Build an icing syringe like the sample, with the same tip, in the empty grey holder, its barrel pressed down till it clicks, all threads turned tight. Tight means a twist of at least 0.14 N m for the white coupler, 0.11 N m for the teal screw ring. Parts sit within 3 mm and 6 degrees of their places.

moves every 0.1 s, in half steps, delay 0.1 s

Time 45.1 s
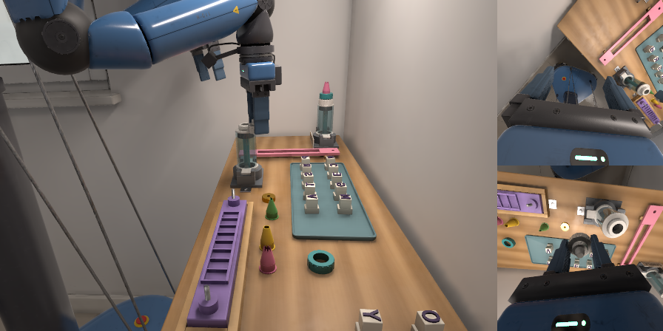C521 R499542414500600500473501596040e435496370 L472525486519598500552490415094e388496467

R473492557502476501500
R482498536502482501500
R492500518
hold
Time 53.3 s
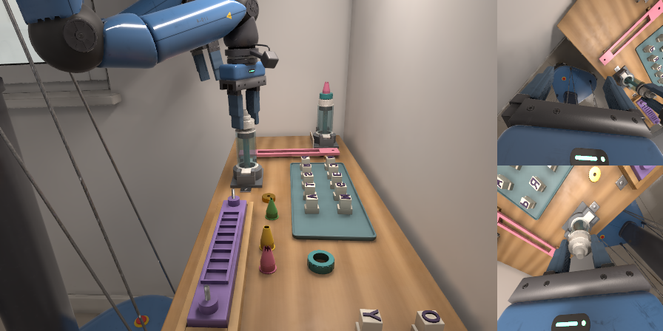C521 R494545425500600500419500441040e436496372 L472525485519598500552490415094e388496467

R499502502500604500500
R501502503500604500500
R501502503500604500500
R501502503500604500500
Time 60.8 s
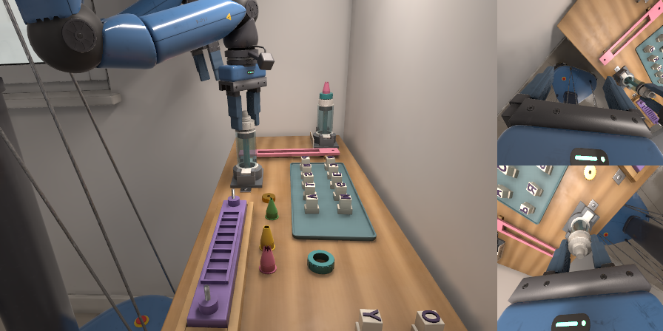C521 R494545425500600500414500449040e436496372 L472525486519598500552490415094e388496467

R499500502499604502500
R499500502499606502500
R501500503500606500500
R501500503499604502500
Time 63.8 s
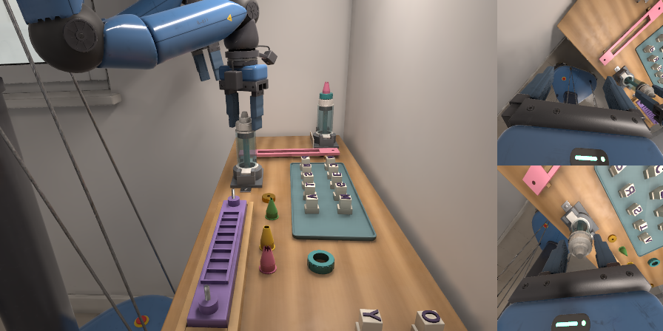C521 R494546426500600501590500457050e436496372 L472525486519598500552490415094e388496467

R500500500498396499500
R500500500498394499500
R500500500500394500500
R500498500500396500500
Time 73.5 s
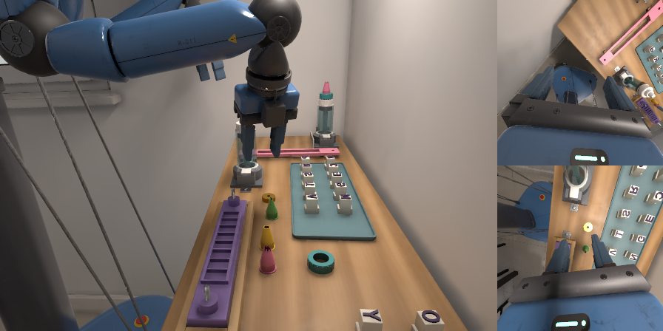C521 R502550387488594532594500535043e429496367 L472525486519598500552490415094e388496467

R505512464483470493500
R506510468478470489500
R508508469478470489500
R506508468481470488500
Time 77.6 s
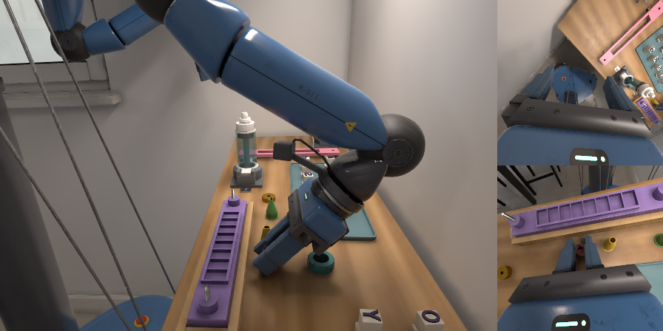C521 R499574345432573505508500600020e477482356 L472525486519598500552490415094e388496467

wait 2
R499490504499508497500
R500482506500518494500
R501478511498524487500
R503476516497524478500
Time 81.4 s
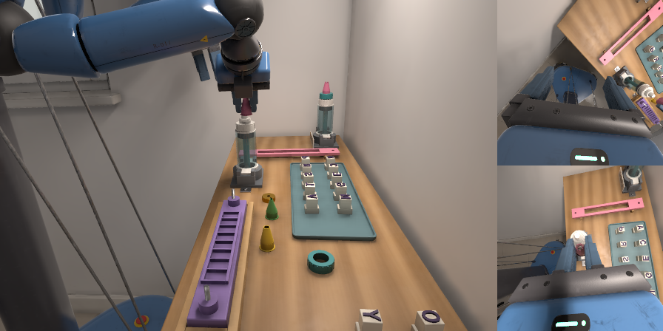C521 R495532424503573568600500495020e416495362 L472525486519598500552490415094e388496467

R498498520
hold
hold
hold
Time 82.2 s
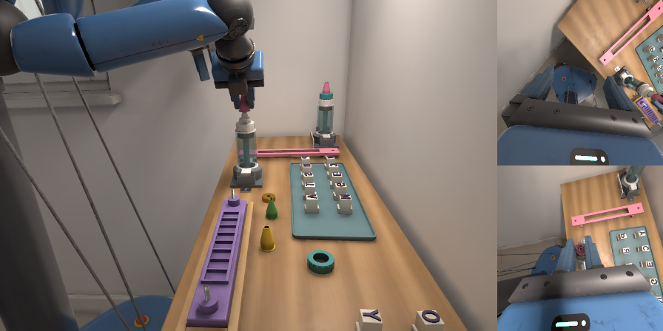C521 R495534428506573568600500492020e416495362 L472525486519598500552490415094e388496467

R501514498
R500512500
R500508500
R500504500
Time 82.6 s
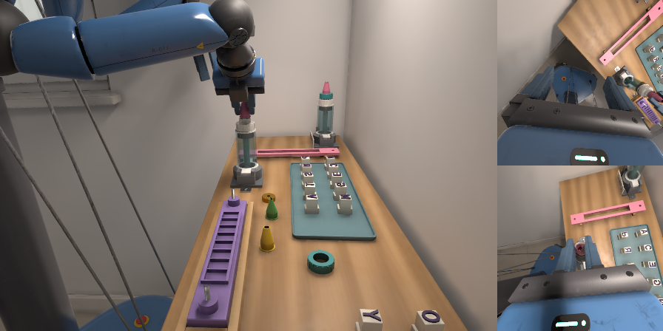C521 R495537428506573568600500492020e416495362 L472525486519598500552490415094e388496467

hold
hold
R500502500500500500521
hold
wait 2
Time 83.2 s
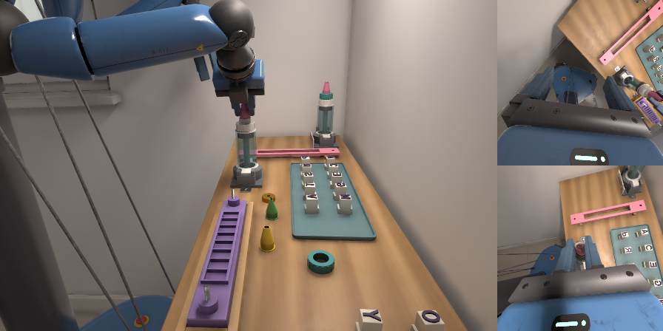C521 R495537428506573568600500492026e416495362 L472525486519598500552490415094e388496467

hold
hold
hold
hold
R504494482496494501500
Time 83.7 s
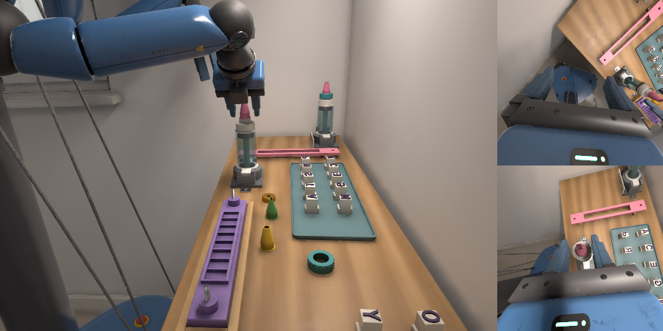C521 R495537428506573568600499492041e416495362 L472525486519598500552490415094e388496467

R510494463491486501504
R517504440485478501500
R521518423479472500510
R523526417477470499500
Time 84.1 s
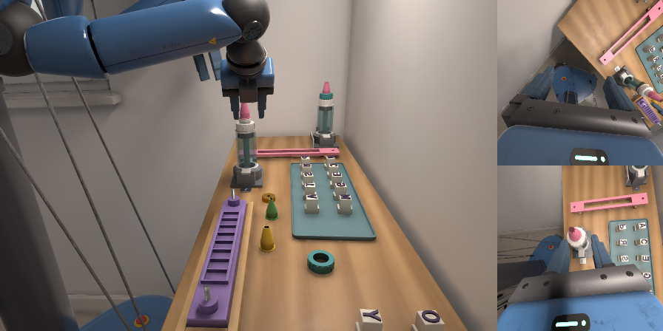C521 R498538416496580560600500507047e422496365 L472525486519598500552490415094e388496467

R523530415478470497510
R523530415478468495500
R524532413477468495500
R526534414477470493500
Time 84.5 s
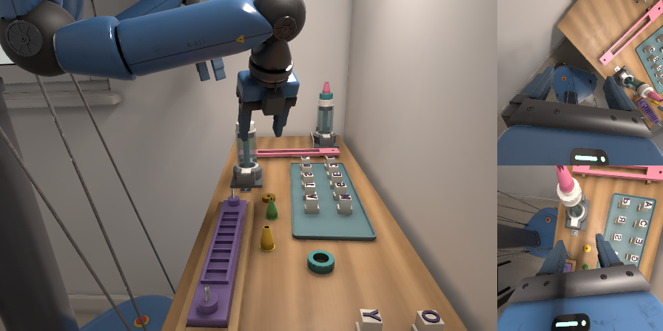C521 R503545397486589544595500531057e431496367 L472525486519598500552490415094e388496467

R525534416477470493500
R527534416478470491500
R528534414478468489500
R528534414481468488500
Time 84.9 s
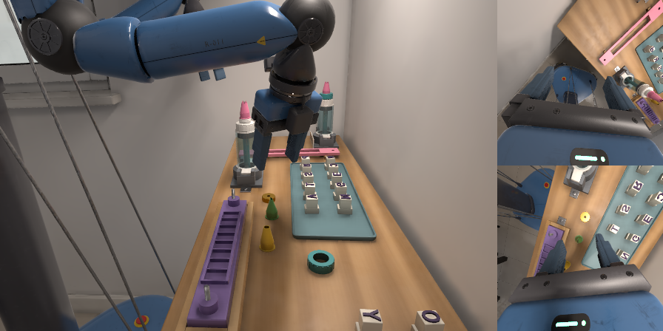C521 R509552378484595526586500552057e438496366 L472526486519598500552490415094e388496467

R529534417481470488500
R529536417482470486500
R529536417482468484500
R529534417482470484500
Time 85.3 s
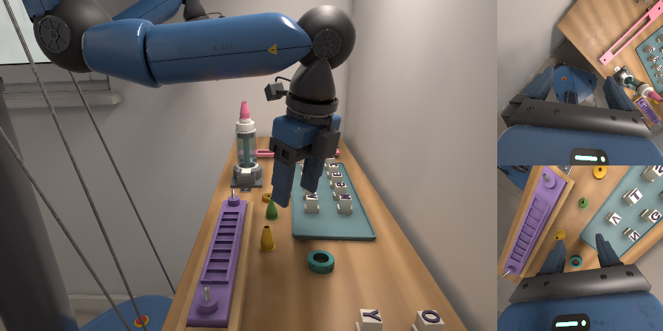C521 R515560360490599511571499570057e442495365 L472525486519598500552490415094e388496467

R530532421484472484500
R524526438488476486500
R519520456491482489500
R508512475494490494500
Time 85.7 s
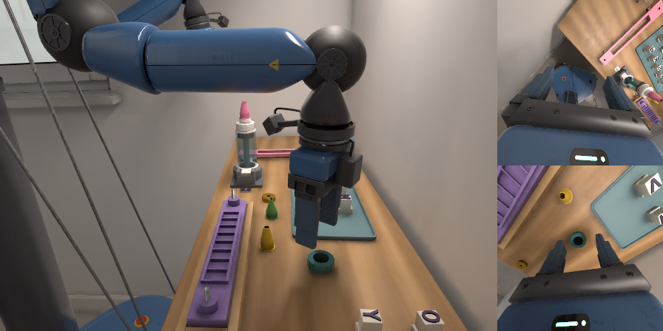C521 R520566346498600501558500582057e444495363 L472525486519598500552490415094e388496467

R502502492
hold
hold
R499516502
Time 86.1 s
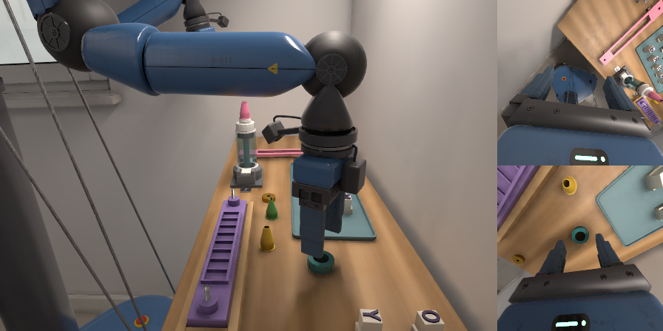C521 R521566345499600500557500582057e444495363 L472525486519598500552490415094e388496467

R499532502
R500538500
R500534500
R500526500
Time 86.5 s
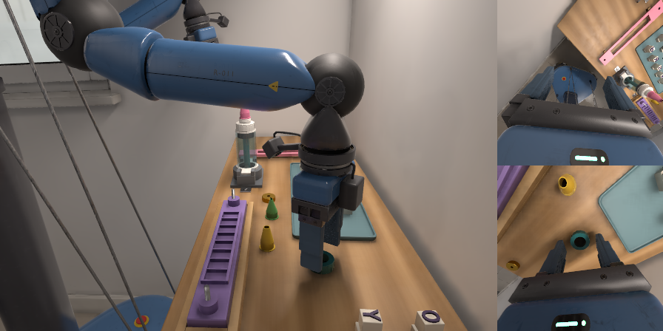C521 R521574345499600500557500582057e446495363 L472525486519598500552490415094e388496467

R500518500501500498500
R500510500
hold
hold
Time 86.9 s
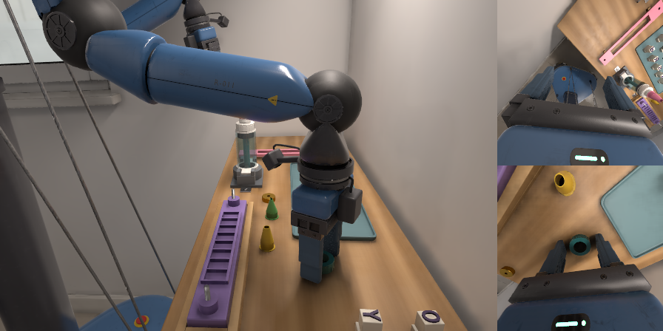C521 R521577345500600500557500582057e446495363 L472525486519598500552490415094e388496467

R500498500500500500475
R500500500
R500502500
hold
hold
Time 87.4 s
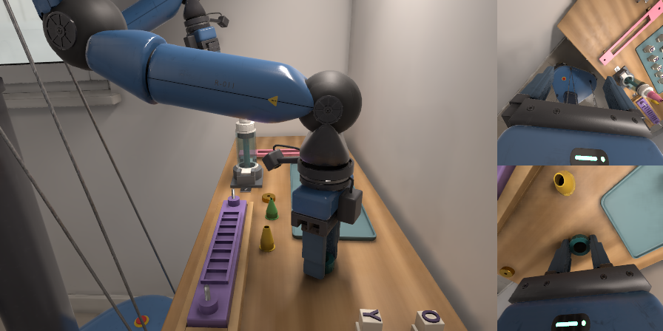C521 R521577345500600500557500582036e446494363 L472525486519598500552490415094e388496467

hold
R500500500500500500495
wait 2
R498482508500492500500
R494464517500484500500
R487452534498476499500
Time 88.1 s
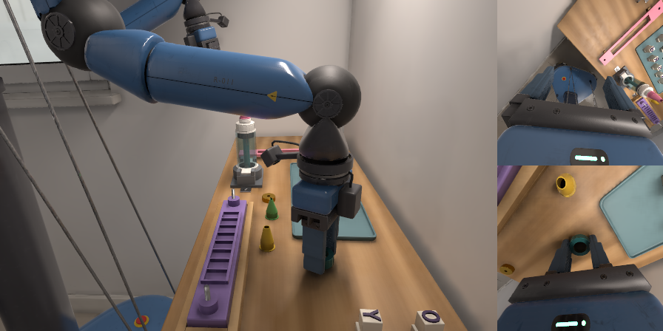C521 R520573347500600500552500586036e444495364 L472526486519598500552490415094e388496467

R481448551498468499500
R478446560501464498500
R479448565501464498500
R478452567500464500500
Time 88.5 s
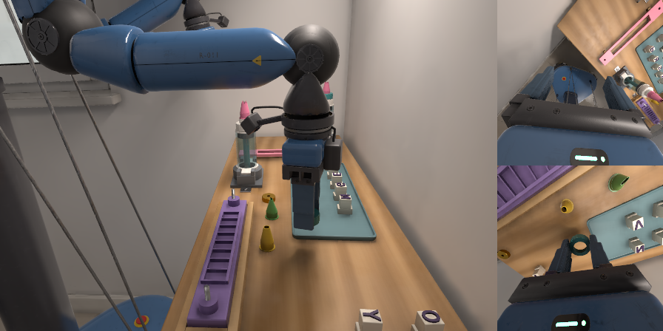C521 R516561360502600499528500596036e436496366 L472525486519598500552490415094e388496467

R478454567500464500500
R478454567500464500500
R476456568500464500500
R475456570503464499500
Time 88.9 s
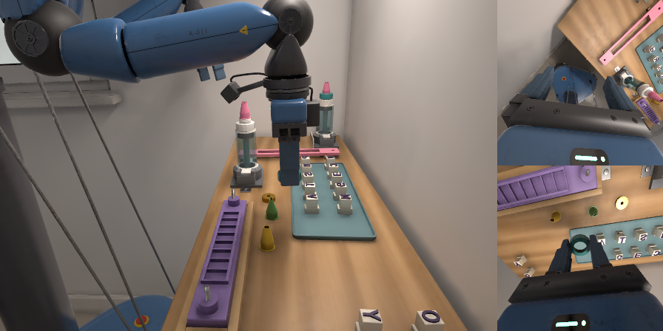C521 R511551375502600499501501600036e430496367 L472525486519598500552490415094e388496467

R475458570503464499500
R477458570500464500500
R477460570500464500500
R477460570503466499500
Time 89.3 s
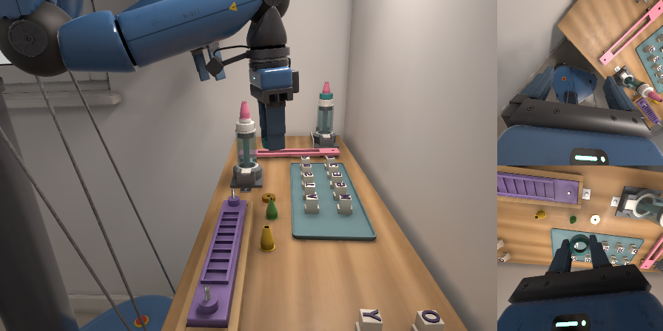C521 R506542390504600500473501596036e429496366 L472525486519598500552490415094e388496467

R477462572503466499500
R477464572500464500500
R477464572500464500500
R476464574503464499500
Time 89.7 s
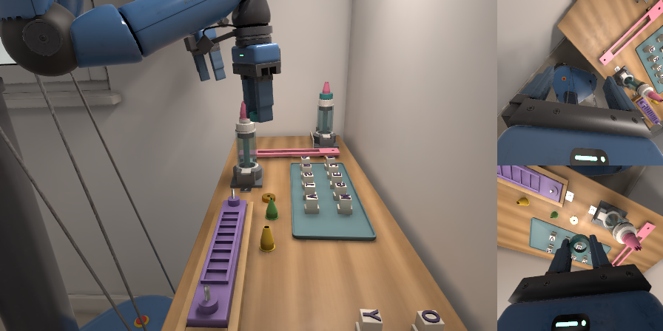C521 R500533406504600501448501586036e431496367 L472525486519598500552490415094e388496467

R476468574503464499500
R479474571503468499500
R480482563503472497500
R485494546503478499500
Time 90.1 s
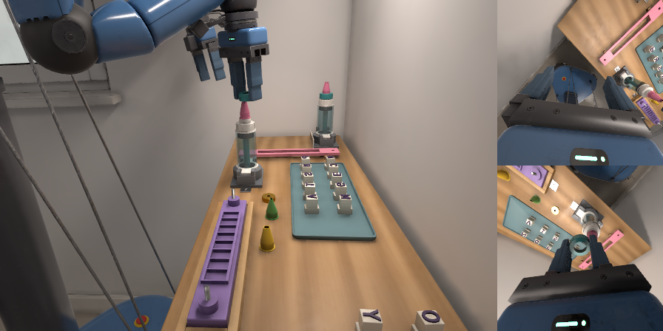C521 R496528422506600504429502570036e435496371 L472526486519598500552490415094e388496467

R489504526499486502500
R494506511499494504500
hold
hold
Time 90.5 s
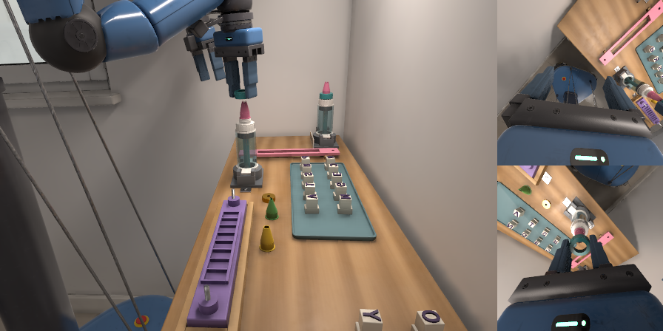C521 R494528425504600504424501565036e436496372 L472525486519598500552490415094e388496467

hold
R502510501497500501500
R502522501494500504500
R502532501496500505500
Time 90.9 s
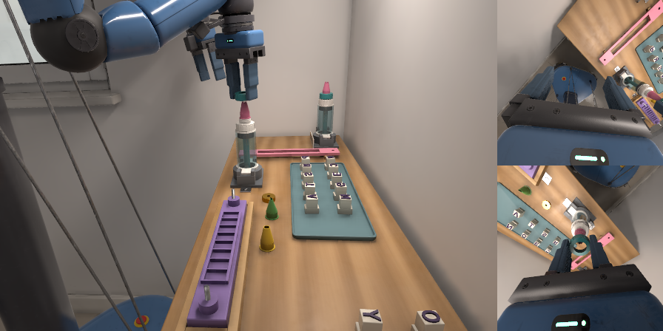C521 R494531425502600502424501565036e437496373 L472525486519598500552490415094e388496467

R500536500496500505500
R498532499
R500526500
R501520498
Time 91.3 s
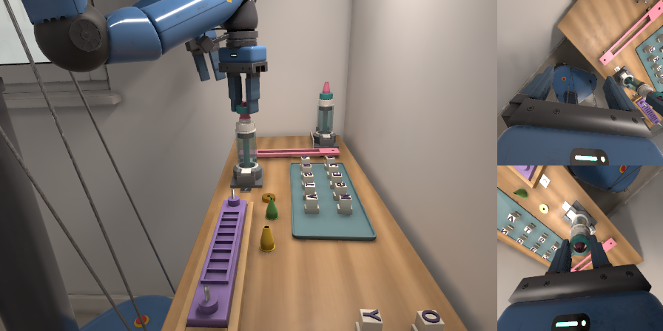C521 R495538426500600500424500565036e437496373 L472526486519598500552490415094e388496467

R498512499
R500508500
R500506500500506500500
R502502501500542500500
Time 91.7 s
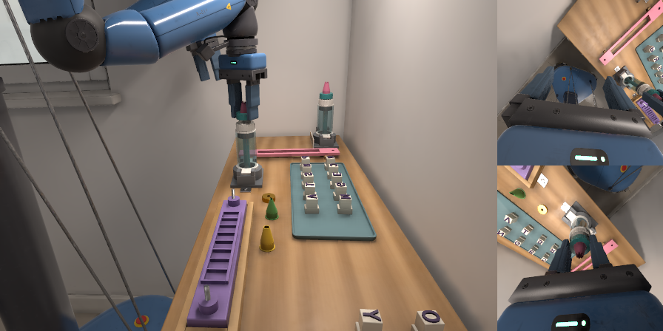C521 R494540425500600500425500566036e436496372 L472525486519598500552490415094e388496467

R502502501500580500500
R502502501500596500500
R502502501500600500500
R502502501500600500500
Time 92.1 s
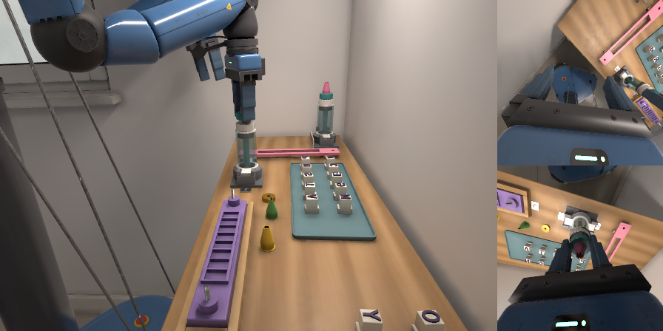C521 R494540425500600500482500598036e436496372 L472525486519598500552490415094e388496467

R502502501500600500500
R502502501500600500500
R501502503500602500500
R501502503500600500500
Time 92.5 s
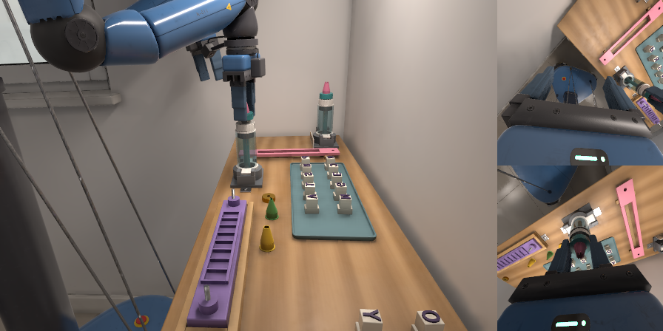C521 R494540425500600500555500584036e436496372 L472525486519598500552490415094e388496467

R501502503500600500500
R501502503500600500500
R501502503500600500500
R504502501500600500500
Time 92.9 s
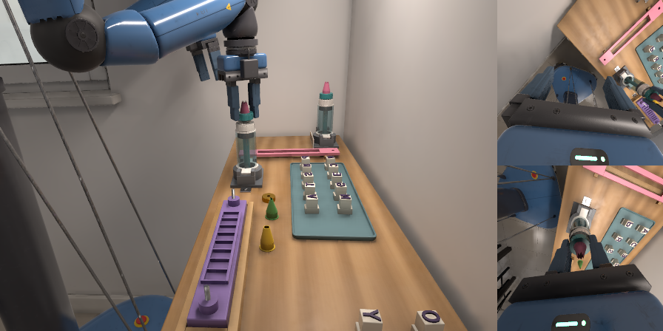C521 R494540425500600500597500524036e436496372 L472525485519598500552490415094e388496467

R504502501500600500500
R504502501500600500500
R504502501500594500500
R504502501500558500500
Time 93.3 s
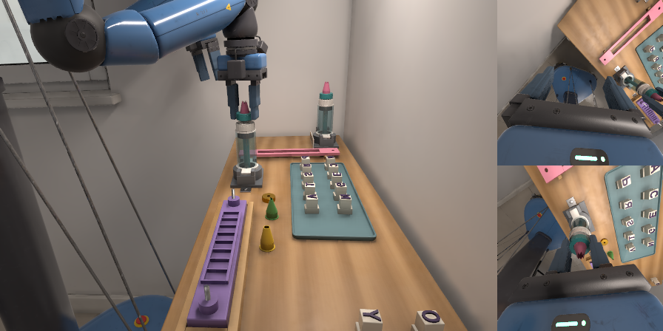C521 R494540425500600500588500453036e436496373 L471525486519598500552490415094e388496467

R504502501500522500500
hold
hold
R502500501
hold
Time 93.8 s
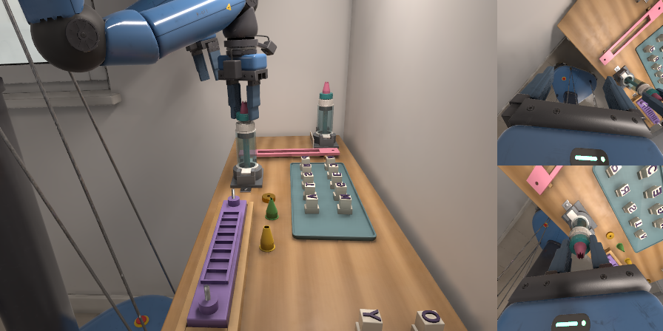C521 R494540425500600500583500445036e436496372 L471525486519598500552490415094e388496467

hold
hold
R500500500
hold
hold
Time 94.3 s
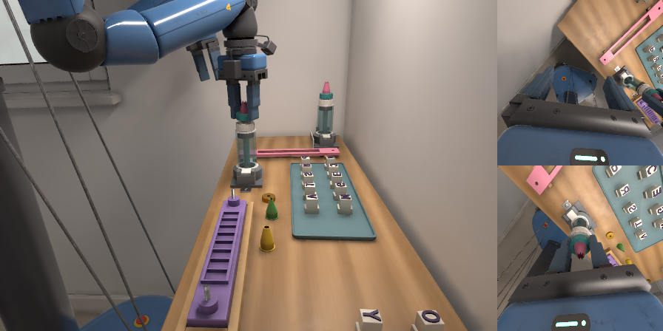C521 R494540425500600500583499445036e436496372 L472525486519598500552490415094e388496467

hold
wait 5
R500500500500500500510
hold
hold
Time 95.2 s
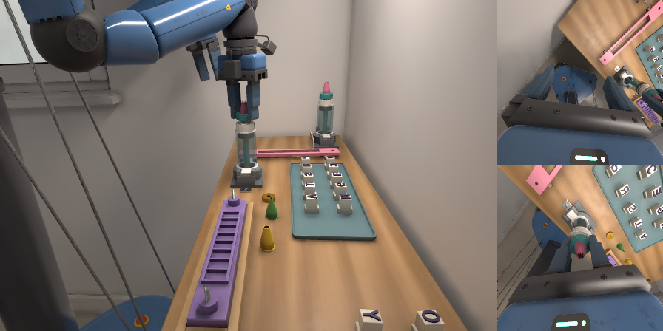C521 R494540425501600500583499444036e436496372 L472525486519598500552490415094e388496467

hold
R500500500500480500500
R502500501502440501500
R502500501502410501500
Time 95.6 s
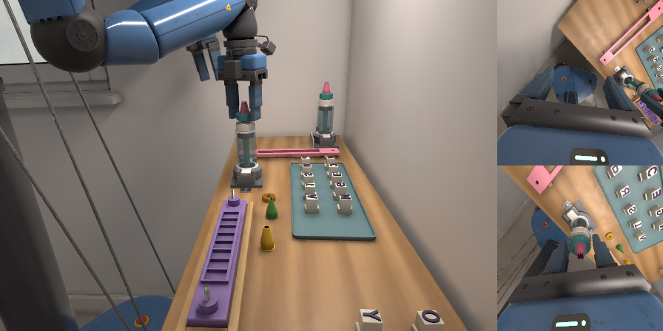C521 R494540426500600500590499455046e436496372 L472525486519598500552490415094e388496467

R502500501500400500500
R500500500498398499500
R500500500500398500500
R500500500500398500500
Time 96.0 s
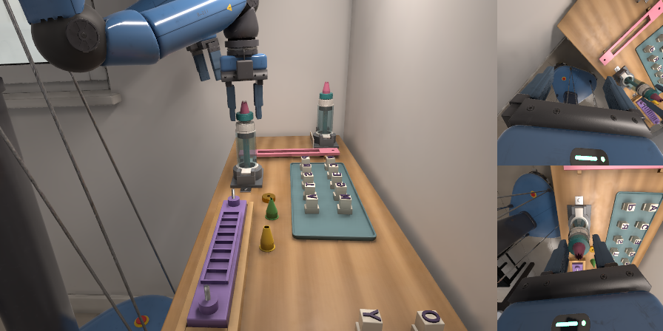C521 R495541426500600500596500529046e436496372 L472525486519598500552490415094e388496467

R500498500500398500500
R498498499500398500500
R500500500500398500500
R500500500500398500500
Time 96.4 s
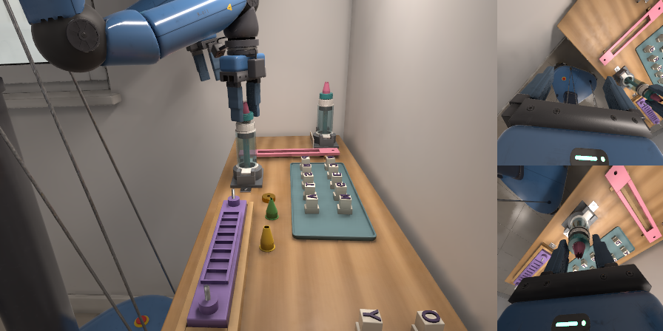C521 R495540426500600500547500588046e436496372 L472525486519598500552490415094e388496467

R500498500500398500500
R498498499500398500500
R498500499500398500500
R500500500500398500500
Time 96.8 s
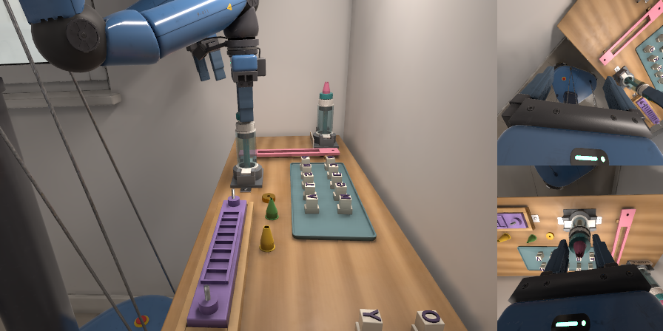C521 R495540426500600500472500596046e436496372 L472525486519598500552490415094e388496467

R500500500500400500500
R500500500500400500500
R500500500500398500500
R500498500501398498500
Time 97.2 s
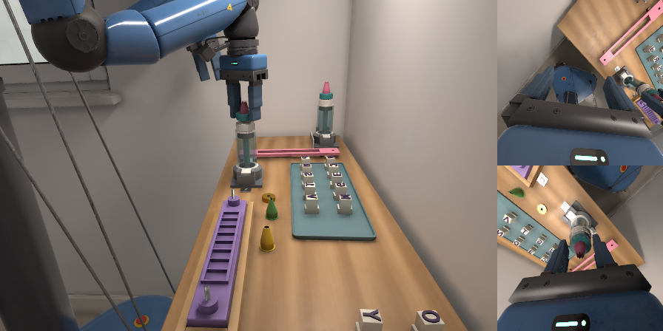C521 R495540426500600500413500549046e437496373 L472525486519598500552490415094e388496467

R498498499501398498500
R498500499498398499500
R500500500498398499500
R500500500500398500500
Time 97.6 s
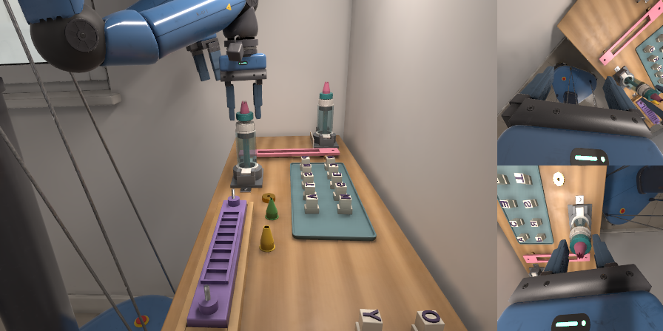C521 R494540426500600500404500473046e436496372 L472525486519598500552490415094e388496467

R500500500500398500500
R500498500500398500500
R500498500500398500500
R500500500500398500500
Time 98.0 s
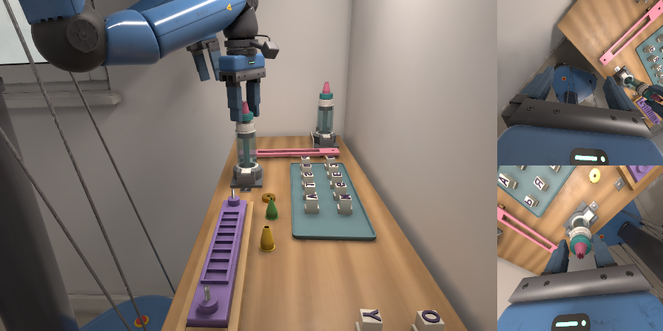C521 R495540426500600500450500413046e436496372 L472525486519598500552490415094e388496467

R500500500500400500500
R500500500500418500486
R500500500500458500500
R500500500500488500500
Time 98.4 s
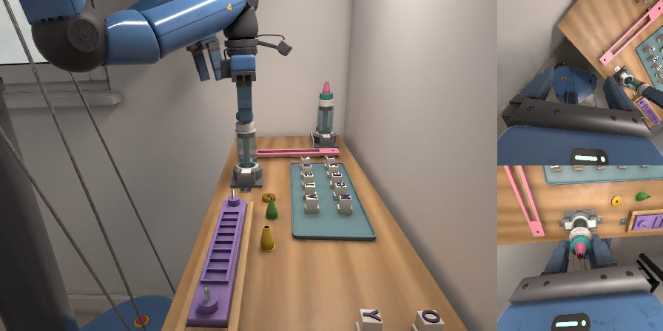C521 R495540426500600500513500401045e436496373 L472525486519598500552490415094e388496467

hold
hold
hold
R500498500500500500495
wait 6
R500498500500544500500
R500498500500588500500
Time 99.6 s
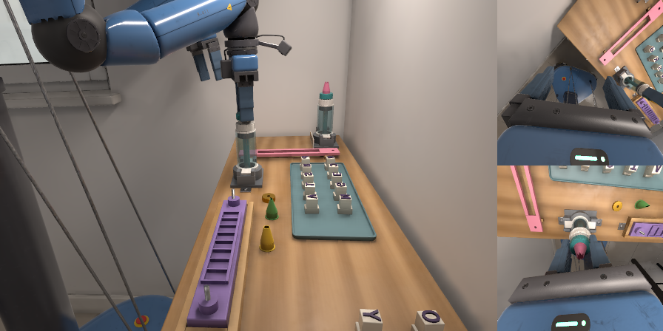C521 R495540425500600500511500401036e436496372 L472525486519598500552490415094e388496467

R500500500500600500500
R500500500500600500500
R499500502500602500500
R499500502500602500500
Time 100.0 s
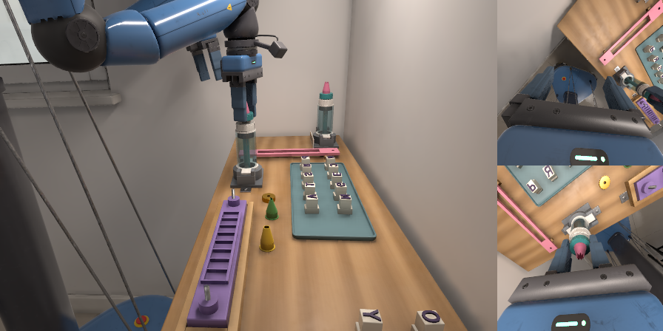C521 R495540425500600500439500421036e436496372 L472525486519598500552490415094e388496467

R499500502500602500500
R499500502500602500500
R501500503500602500500
R501500503500602500500
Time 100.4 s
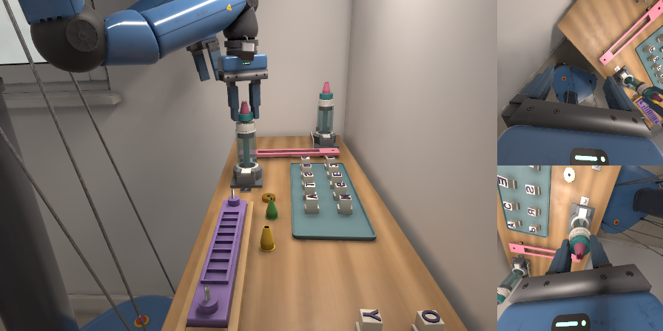C521 R494541425500600500401500486036e436496372 L472525485519598500552490415094e388496467

R501500503501602498500
R501500503500602500500
R503500503500602500500
R503500503501602498500
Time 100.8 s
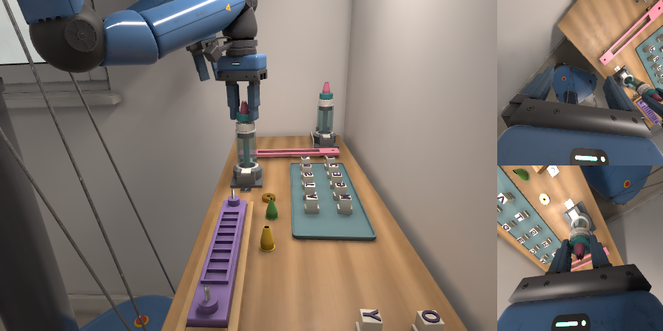C521 R494541425500600500420500560036e436496372 L472525486519598500552490415094e388496467

R502500501500602500500
R500500500501602498500
R500502500501602498500
R501502498501602498500
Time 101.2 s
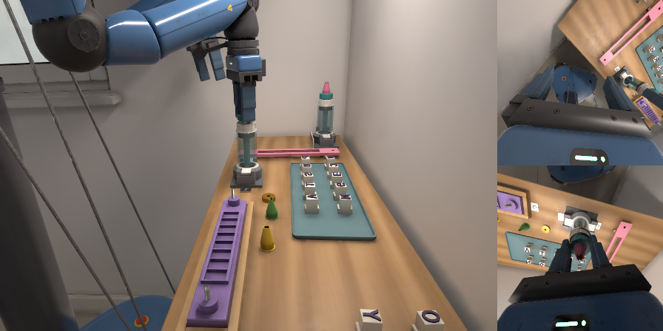C521 R494541426500600500485500599036e436496372 L472526486519598500552490415094e388496467

R503500499500602500500
R503502499500602500500
R502502501500602500500
R500502500501602498500
